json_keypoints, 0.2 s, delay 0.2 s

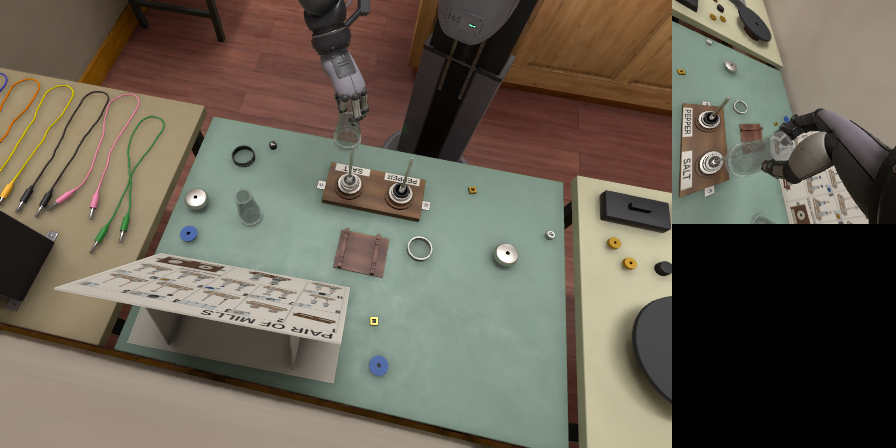R 507 -67 311, 0 0 -100, 51 86 0, 32, tips 12 15 104, 21 60 105, 5 60 105, -8 32 49. Base. Camera 943 168 897, -35 -21 -91, -54 84 2
{"arm": {"points": [506.6, -67.2, 431.3, 493.8, -89.8, 311.3, 520.1, -45.2, 311.3], "thumb": [12.3, 15.4, 104.2], "index": [20.9, 59.6, 105.2], "middle": [4.8, 59.9, 105.0], "ring": [-8.4, 32.0, 49.2]}, "base": [0.0, 0.0, 0.000]}

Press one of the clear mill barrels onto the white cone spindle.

{"arm": {"points": [500.6, -58.5, 428.8, 491.9, -74.3, 308.7, 510.2, -42.0, 308.9], "thumb": [15.7, 49.4, 91.4], "index": [17.7, 41.9, 100.2], "middle": [4.2, 43.0, 98.2], "ring": [-8.5, 31.9, 49.2]}, "base": [-0.2, 0.1, 0.000]}
